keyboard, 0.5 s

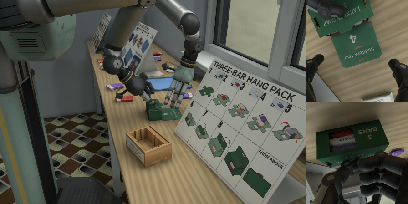R 1 450 959, 63 75 21, -15 -15 98, 0, tips 0 1 144, 23 11 108, 0 11 108, -23 11 108. L 94 445 974, -27 96 -3, 28 11 95, 115, tips 0 66 145, 23 -96 134, 0 -66 147, -23 -96 135. Base. Camera 515, 0 43 90, 100 0 0

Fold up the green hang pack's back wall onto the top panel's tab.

R> thumb 0 -1 1 L> d31 r8 w6 k7 e24 l11 index 0 -4 -3 ring 0 -3 -2
